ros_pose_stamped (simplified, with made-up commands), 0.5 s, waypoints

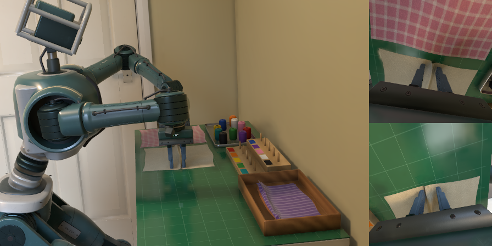R 386 5 13, 0 0 -100, -100 8 0, 29. L 404 218 13, 0 0 -100, 100 -7 0, 28. Base. Camera 236 -1638 582, 11 96 -25, 99 -12 -6
right_pose: {position: {x: 0.3864, y: 0.0053, z: 0.0132}, orientation: {x: -0.678, y: 0.735, z: 0.000, w: 0.001}}
right_gripper: {position: 0.0285}
left_pose: {position: {x: 0.4041, y: 0.2182, z: 0.0132}, orientation: {x: 0.733, y: 0.680, z: 0.000, w: 0.002}}
left_gripper: {position: 0.0282}
base: {forward: 0.0000, left: 0.0000, turn_left: 0.000}

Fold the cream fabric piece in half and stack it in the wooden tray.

right_pose: {position: {x: 0.3865, y: 0.0052, z: 0.0112}, orientation: {x: -0.678, y: 0.735, z: 0.000, w: 0.001}}
right_gripper: {position: 0.0072}
left_pose: {position: {x: 0.4035, y: 0.2184, z: 0.0112}, orientation: {x: 0.733, y: 0.681, z: -0.002, w: -0.001}}
left_gripper: {position: 0.0077}
base: {forward: 0.0000, left: -0.0001, turn_left: 0.000}
